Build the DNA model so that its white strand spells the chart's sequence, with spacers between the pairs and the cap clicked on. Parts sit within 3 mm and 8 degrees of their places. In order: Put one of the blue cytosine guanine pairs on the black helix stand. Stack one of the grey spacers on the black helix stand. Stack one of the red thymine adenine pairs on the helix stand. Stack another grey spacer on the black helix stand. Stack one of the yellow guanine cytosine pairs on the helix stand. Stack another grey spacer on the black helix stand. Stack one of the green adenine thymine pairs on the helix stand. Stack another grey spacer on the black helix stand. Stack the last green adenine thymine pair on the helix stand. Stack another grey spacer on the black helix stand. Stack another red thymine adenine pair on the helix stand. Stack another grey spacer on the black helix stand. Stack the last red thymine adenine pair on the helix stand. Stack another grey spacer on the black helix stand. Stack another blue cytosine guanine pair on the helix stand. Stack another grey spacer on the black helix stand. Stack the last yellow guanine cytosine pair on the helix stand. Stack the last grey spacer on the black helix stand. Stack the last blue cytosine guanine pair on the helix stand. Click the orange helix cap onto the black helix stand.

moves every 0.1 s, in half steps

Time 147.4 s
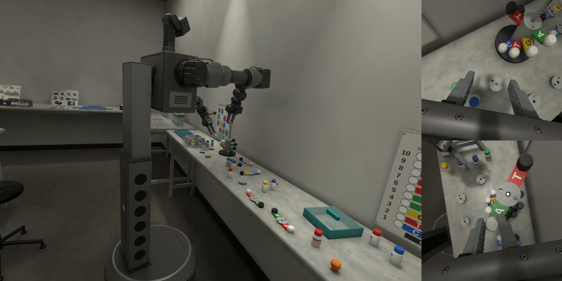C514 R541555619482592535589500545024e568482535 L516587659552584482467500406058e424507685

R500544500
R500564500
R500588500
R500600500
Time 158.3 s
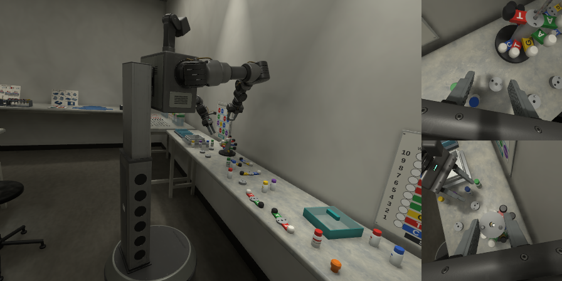C514 R545552633484584552596500529041e566474538 L516587659552584482467500406058e424507685

R502504500
R502508498
R502512498
R500514498
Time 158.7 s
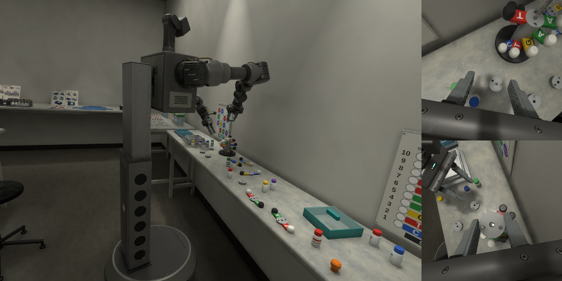C514 R545553633484584552596500529041e566475538 L516587659552584482467500406058e424507685

R500516500
R500518500
hold
hold
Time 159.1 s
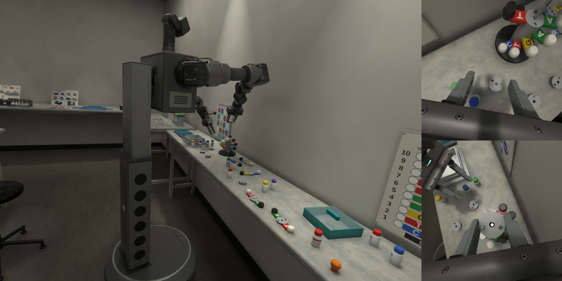C514 R545556633484584552596500529041e566477538 L516587659552584482467500406058e424507685

R500502498
hold
hold
hold
R500508500
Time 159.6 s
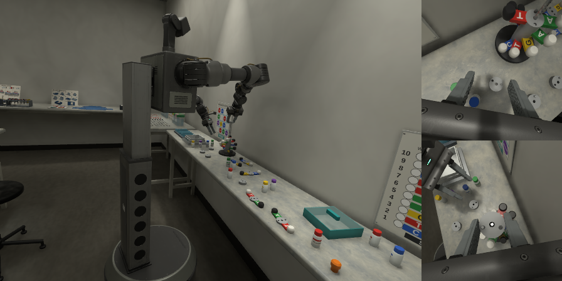C514 R545556633484584552596500529041e566477538 L516587659552584482467500406058e424507685

R500520500
R500540500
R500558500
R500580500
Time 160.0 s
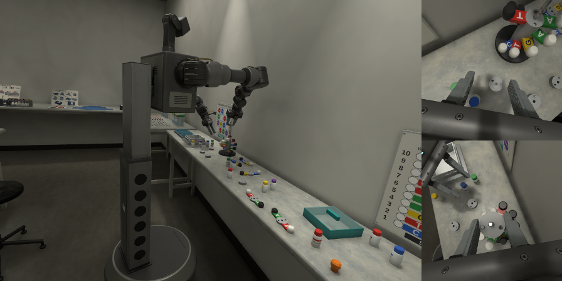C514 R545563633484584552596500529041e566482539 L516587659552584482467500406058e424507685

R500594500
R500592500500502500500
R500576500
R500554500
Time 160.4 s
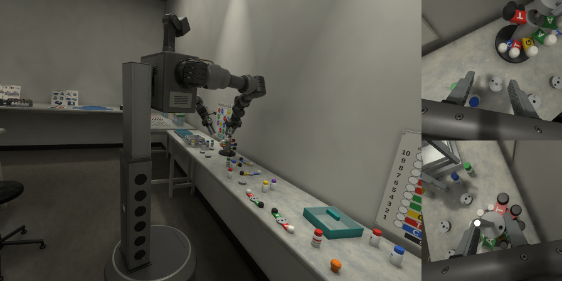C514 R545580633484584552596500529041e564494541 L516587659552584482467500406058e424507685

R500538498
R500524500
R500516500
R500510500
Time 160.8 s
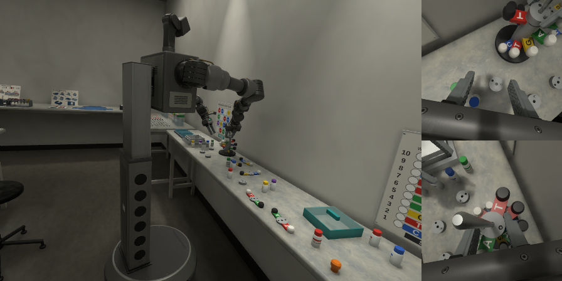C514 R545585633484584552596500529041e563498541 L516587659552584482467500406058e424507685

hold
hold
R500502500500500500514
hold
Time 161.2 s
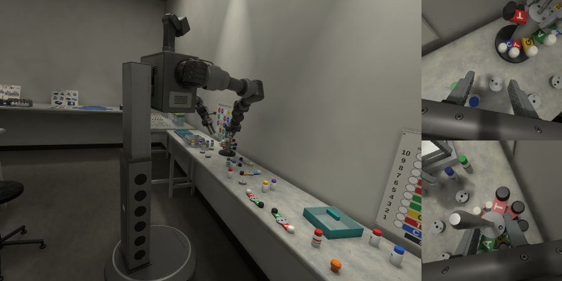C514 R545586633485584552596500529043e563498541 L516587659552584482467500406058e424507685

hold
hold
R500494496
R501482488
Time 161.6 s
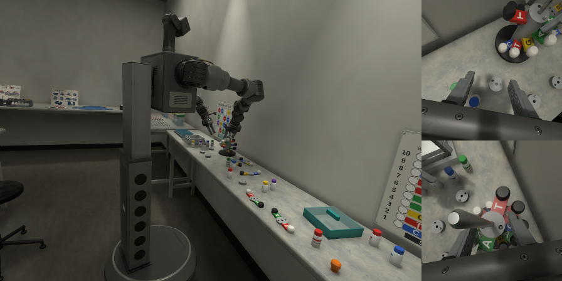C514 R545586633485584552596500529055e563498541 L516587659552584482467500406058e424507685

R507470478
R510458467
R513462445498506500500
R513478417496520500500e539470438
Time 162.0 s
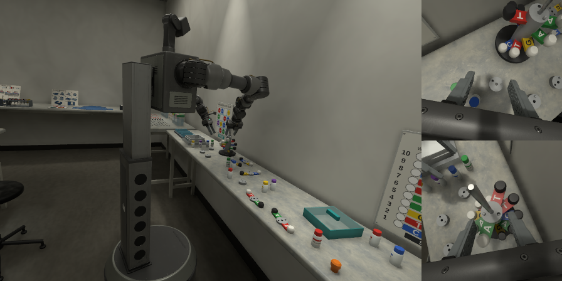C514 R547579625486584552597500526055e568493535 L516587659552584482467500406058e424507685

R516498393494536500495e542480424
R517510379492552500500
R517516377492564500495
R517522377490572501500
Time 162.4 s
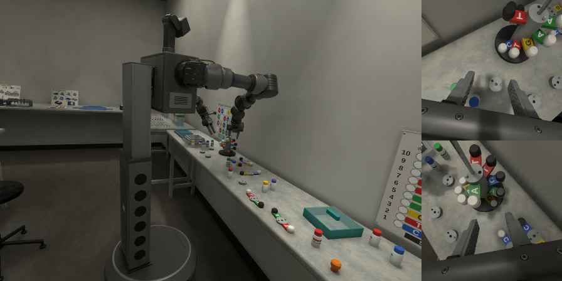C514 R550581602504586550600500491046e575491521 L516587658552584482467500406058e423508685

R517526377490574503496
R517526375490576503500
R515528375490574505500e500502492
R515530373490574505500e496500504
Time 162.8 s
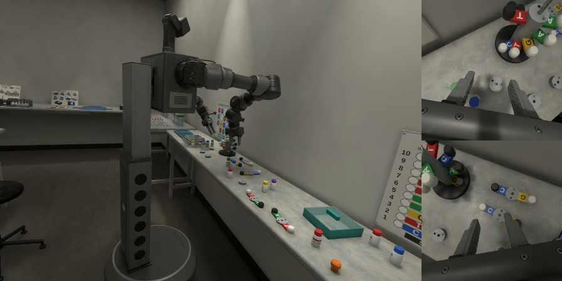C514 R553585579524589538584501446042e577492515 L516587659552584482467500406058e423507685

R515530373490574507500e500502504
R513530373490572507500e498508504
R513530373492574506500e500510502
R511530371492574508500e502510492
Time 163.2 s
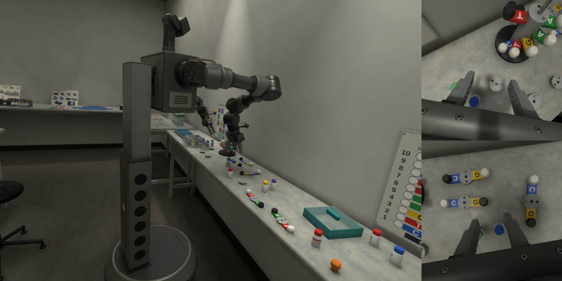C514 R555591555533592520549501413042e577493515 L516587659552584482467500406058e424507685

R511528371494574508500
R511528371495574510500
R511528369497576510500
R509528371497578510500
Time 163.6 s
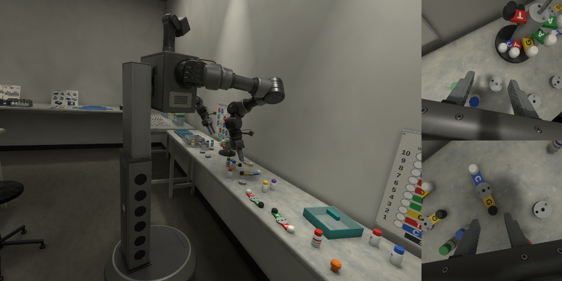C514 R557596530532595502503501400042e579496506 L516587659552584482467500406058e424507685

R507528373499576510500
R505528376501576510500e510508393
R505526374503578510500
R505526376505578510500
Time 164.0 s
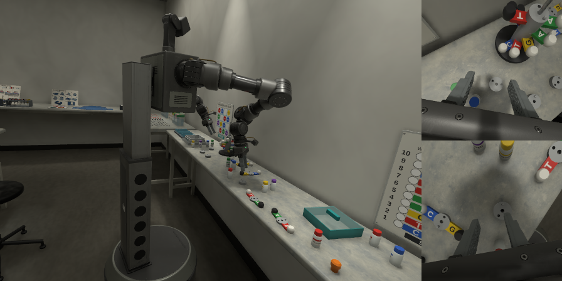C514 R558601506523597488453500412042e581498486 L516587659552584482467500406058e424507685

R503526380504570508500e481518337
R504524384504560506500e464524328
R504522396504544504500e451524344
R505518412502528502500
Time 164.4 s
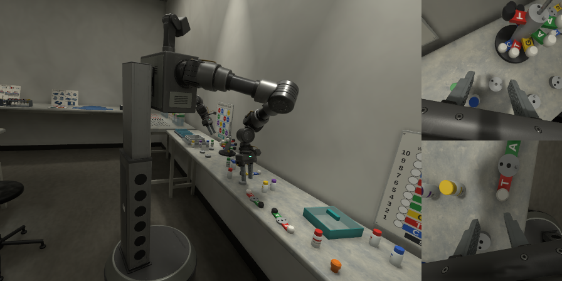C514 R559606485514598484424500435042e575502455 L516587658552584482467500406058e424507685

R502514434502514502500
R502508458
R503506476500502500500
hold
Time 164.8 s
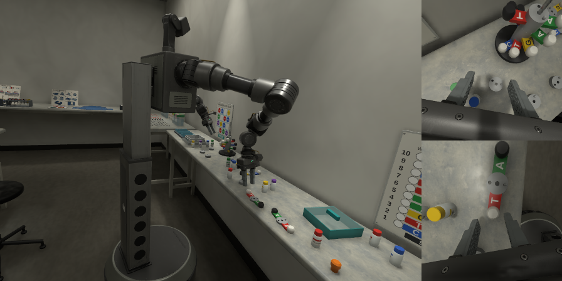C514 R559607477513598484422500438042e569502443 L516587659552584482467500406058e424507685

hold
hold
R500504496
R502512494
R501524490
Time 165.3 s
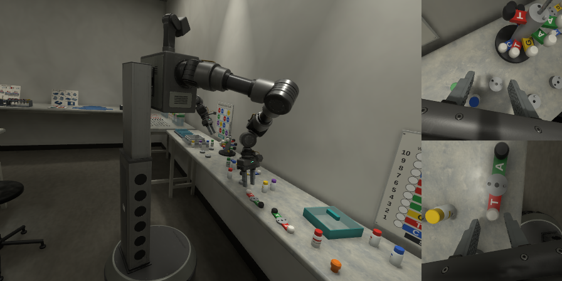C514 R559608476513598484422500438042e569502442 L516587659552584482467500406058e424507685

R503530490500502500500
R502530492
R502524496
R500516498
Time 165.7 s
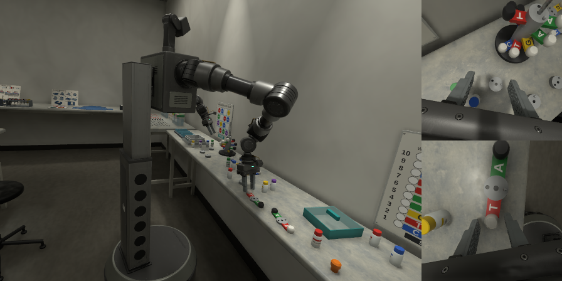C514 R560614475513598483421500439042e568505442 L516587658552584482467500406058e424507685

R500510500
R500506500
hold
hold
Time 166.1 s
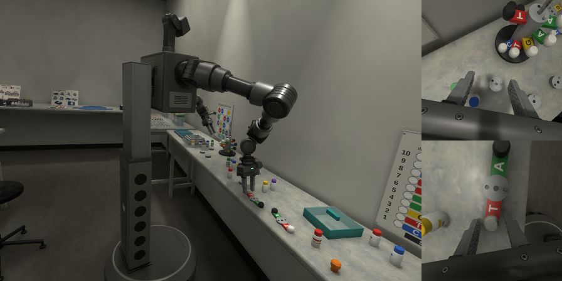C514 R560615475513598484421500439042e568506442 L516587659552584482467500406058e424507685

R500500500500500500477
hold
R500500502
hold
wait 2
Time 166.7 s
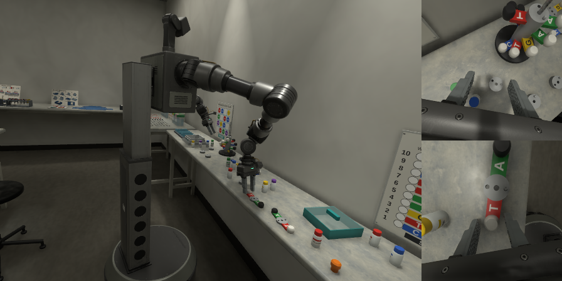C514 R560615475513598483421500439042e568506442 L516587659552584482467500406058e424507685

hold
hold
hold
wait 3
R500486500500500500490
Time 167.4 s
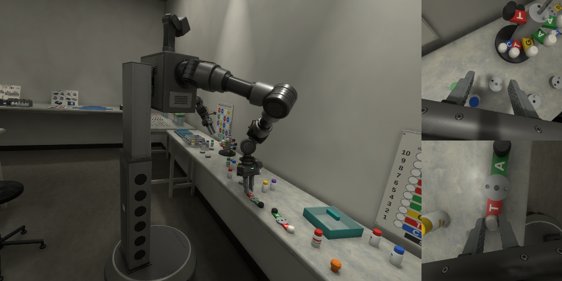C514 R560615475513598483421500438024e568506442 L516587659552584482467500406058e424507685

R500472502
R501456518500494500500
R500446538500486500500
R502434568500472500500e533472558
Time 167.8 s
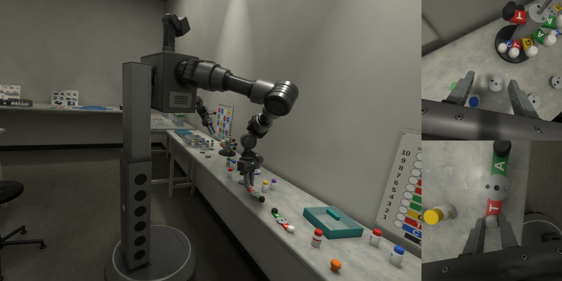C514 R560608478513598484424500435024e569503443 L516587658552584482467500406058e424507685

R503428590500456500500
R504430602498442500500
R502434602498434500500
R499440598500432500500
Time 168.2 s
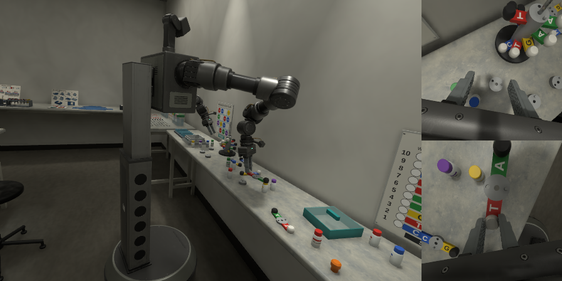C514 R561595496518598489450500414024e577497459 L516587659552584482467500406058e423507685

R499442598500430500500e525448595
R499444598500430498500e523442595
R498442602500430498500e515446589
R496444604500430500500e508456572
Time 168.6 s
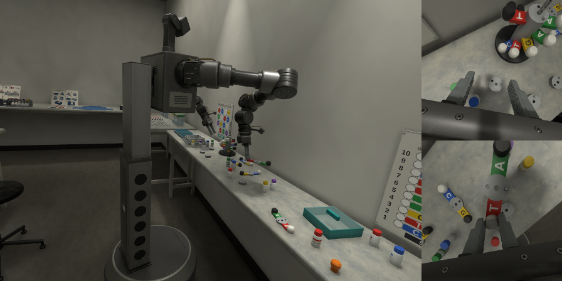C514 R561584515521598499494500400024e581488476 L516587658552584482467500406058e424507685

R494444605500430500500e502438576
R496446604500430500500e498436574
R494446605500430500500e495444562
R492446605500430500500e495458550
